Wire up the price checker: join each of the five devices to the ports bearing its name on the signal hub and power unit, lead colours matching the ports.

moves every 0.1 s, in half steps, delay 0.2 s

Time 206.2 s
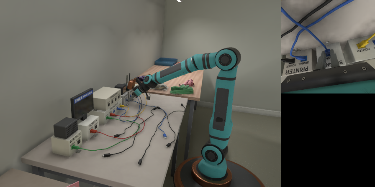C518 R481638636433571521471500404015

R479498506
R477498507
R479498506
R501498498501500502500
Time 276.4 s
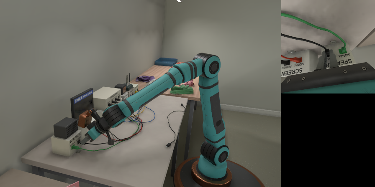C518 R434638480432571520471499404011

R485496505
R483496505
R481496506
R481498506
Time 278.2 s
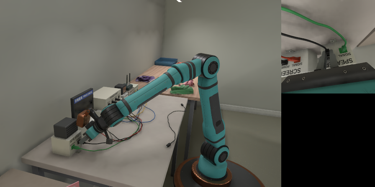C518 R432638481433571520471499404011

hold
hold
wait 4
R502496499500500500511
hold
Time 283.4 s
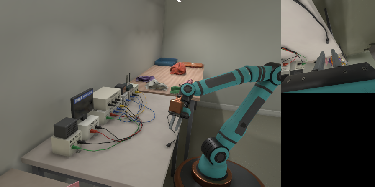C518 R547630504464571439586500449022

R472558449
R475566454498504501500
R482562467
R491548482
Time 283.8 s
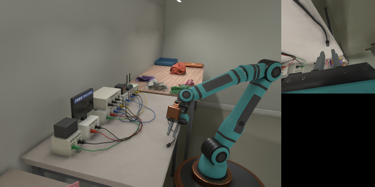C518 R543638497463571440585500448022

R496534490
hold
hold
hold
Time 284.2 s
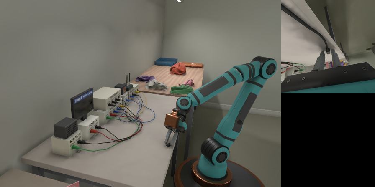C518 R541646494462570440585500447022

hold
hold
R500500500500500500478
hold
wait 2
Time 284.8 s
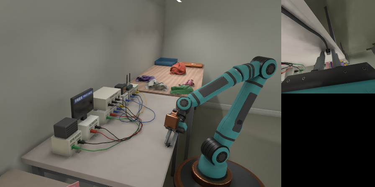C518 R541646494462570440585500447013

R502496499
R502488499
R503472501500502500500
R501446502500506500500
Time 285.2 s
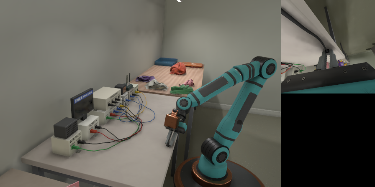C518 R541646494462570440585500447011

R500418504500512500500
R497396514500522500500
R490386531500532500500
R472404560501538502500
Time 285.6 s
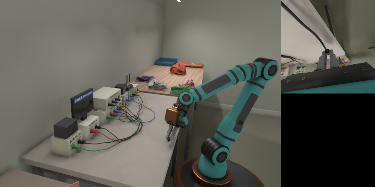C518 R541636495460570442582500443011

R452430590501540502500
R440460609501540501500
R432474618500538500500
R429484621502538501500
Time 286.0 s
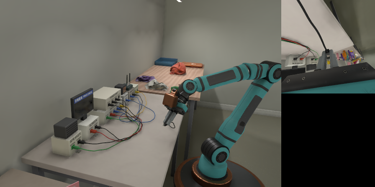C518 R536620506448570452568500426011

R428484623502538501500
R430484624502538501500
R430486624503538499500
R430486624503536499500
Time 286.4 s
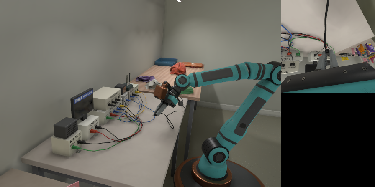C518 R524617528438570465549500413011

R430486624502536501500
R432486624502536501500
R432488625502538501500
R432492624502538501500
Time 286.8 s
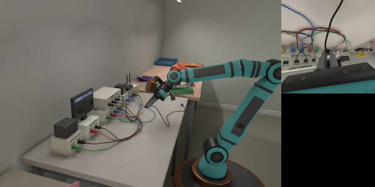C518 R511614549432570479529500404011

R430498624500538500500
R430504625502536500500
R431510624502536500500
R430512621502536502500
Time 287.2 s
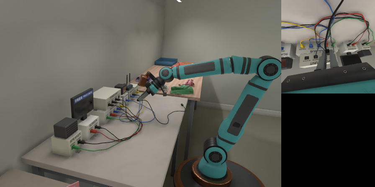C518 R499613571429570494507499400011

R431516614502536502500
R428524593502534502500
R430530569500530500500
R434528544500522500500
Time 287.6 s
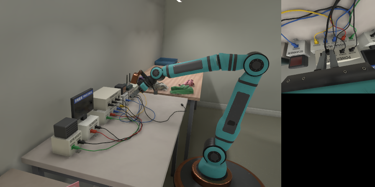C518 R487615592430570510486500401011

R444522526500514500500
R458512515
R473504507
R487500504
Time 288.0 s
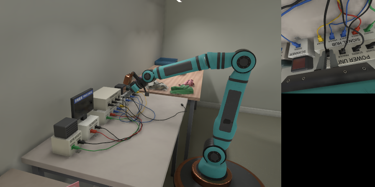C518 R476620600432570519473500404011

hold
hold
hold
hold
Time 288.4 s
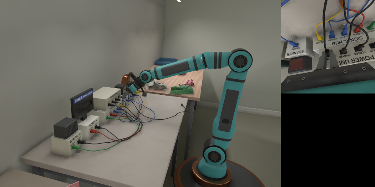C518 R473620601431570519473500404011

hold
R502496499
R504496499
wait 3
R502498499500502500500
R501498502500504500500
R499498502500506500500
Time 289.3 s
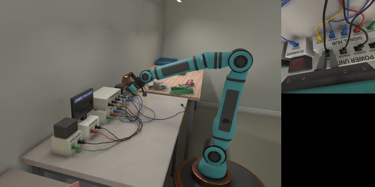C518 R473620601431570519473500404011

R495498504
R490498503
R489498504
R489496504
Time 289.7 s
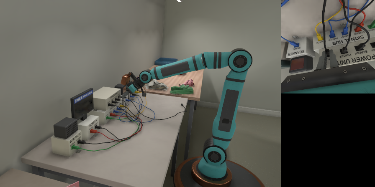C518 R472620601432570521470500405011

R489496504
R489498504
R483498505
R479498507
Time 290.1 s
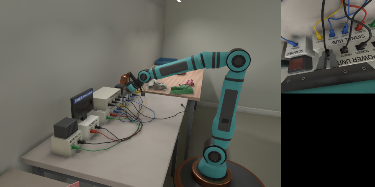C518 R471620602433571521470500405011

R480496508
R480496508
R483496507
R482496508
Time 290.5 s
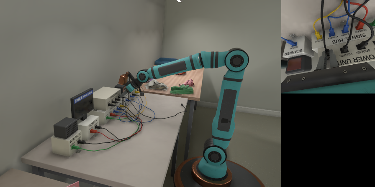C518 R469620602433572520470500405011

R500498500501500502500
hold
hold
hold
hold
